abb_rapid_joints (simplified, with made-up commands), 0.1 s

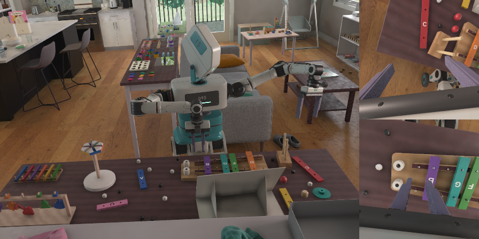R joints 107 28 -95 111 -75 88 -89, 385 -76 888, 0 0 -100, 16 99 0, 36. L joints 26 109 -15 85 118 -96 12, 349 558 992, 16 -18 -97, 32 -92 23, 128. Torso joints 249. Base. Camera 1867 -320 1830, -89 9 -45, 14 99 -7
T_ROB_R: MoveAbsJ [106.7,28.1,-94.7,110.5,-75.1,87.9,-89.4], v10, fine, tool0;
T_ROB_R: g_MoveTo 36.4;
T_ROB_L: MoveAbsJ [26.5,109.2,-15.4,85.1,118.5,-95.6,11.8], v10, fine, tool0;
T_ROB_L: g_MoveTo 128.0;
Set_torso [248.6];
Set_base [0.0,0.0,0.0];

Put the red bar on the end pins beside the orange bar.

T_ROB_R: MoveAbsJ [106.8,28.1,-94.6,110.5,-75.0,88.0,-89.5], v10, fine, tool0;
T_ROB_L: MoveAbsJ [35.7,105.2,-26.4,82.2,115.9,-94.6,9.4], v500, fine, tool0;
Set_torso [247.4];
